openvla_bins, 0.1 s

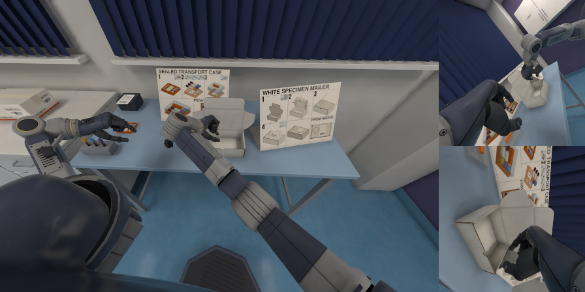R -11 -42 631, 67 44 60, -11 -74 66, 14, tips 15 26 124, 15 67 126, 6 43 74, -10 40 66, -22 39 60. L -345 -43 557, 57 32 76, -71 65 26, 23, tips 15 -20 124, 15 -73 125, 6 -43 74, -10 -41 66, -21 -39 60. Base. Head 20 48. Camera 596, 0 -66 -75

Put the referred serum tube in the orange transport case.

127 128 128 128 128 128 37 128 128 128 128 128 128 128 128 128 128 128 128 128 128 128 127 128 128 128 128 128 62 128 128 128 128 128 128 128 128 128 128 128 128 128 128 128 131 138 132 128 128
